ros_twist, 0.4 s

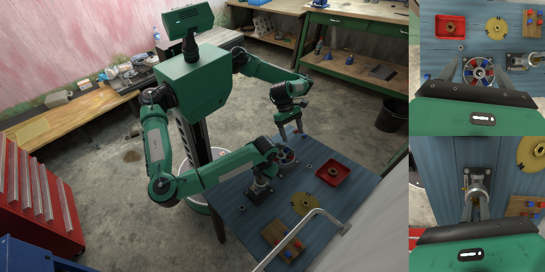R 547 -61 123, 0 0 -100, 98 19 0, 13. L 521 168 204, 53 -10 -85, -18 -98 0, 80. Base. Camera 812 -440 885, -60 34 -72, 60 79 -14

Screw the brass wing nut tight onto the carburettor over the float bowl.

right_twist: {linear: {x: 0.000, y: 0.000, z: 0.000}, angular: {x: 0.00, y: 0.00, z: 0.00}}
right_gripper: {position: 0.050}
left_twist: {linear: {x: 0.000, y: 0.000, z: 0.000}, angular: {x: 0.00, y: 0.00, z: 0.00}}
left_gripper: {position: 0.080}
cmd_vel: {linear: {x: 0.000, y: 0.000}, angular: {z: 0.000}}
